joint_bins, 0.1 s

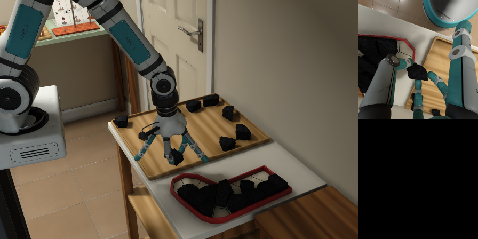R joints 13 19 128 -2 28 -74, 474 -96 95, 7 -3 -100, 46 89 1, 45, tips 0 -30 147, 106 -34 136, 18 24 147, -18 25 147, -105 -34 136. Torso joints 680. Base. Camera 217 -1089 849, 23 82 -52, 96 -29 -3

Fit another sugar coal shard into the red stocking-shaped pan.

134 129 127 127 129 140 49 128 128 128 128 128 128 128 128 128 128 128 128 128 128 128 128 128 128 128
